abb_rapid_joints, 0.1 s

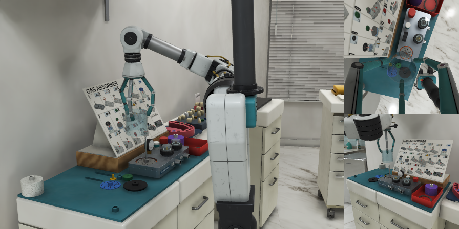R joints 79 84 -52 96 -93 116 40, 417 -507 252, -1 -6 -100, -87 50 -2, 77, tips 0 -44 199, 40 23 200, -39 23 199. Torso joints 323. Base. Camera -52 1100 665, 19 -95 -24, -98 -20 -1
MoveAbsJ [79.1,84.0,-51.5,95.9,-92.7,115.5,39.8], vmax, fine, tool0;
g_MoveTo 77.0;
Set_thumb [0.0,-43.5,198.7];
Set_index [39.7,23.4,199.5];
Set_middle [-38.8,23.0,199.5];
Set_torso [322.9];
Set_base [0.0,0.0,0.0];

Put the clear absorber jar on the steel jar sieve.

MoveAbsJ [78.3,88.0,-51.4,96.9,-92.0,115.2,37.2], vmax, fine, tool0;
g_MoveTo 62.0;
Set_thumb [0.0,-22.8,195.2];
Set_index [10.7,7.4,193.6];
Set_middle [-10.8,8.0,193.5];
Set_base [-0.1,0.0,0.0];
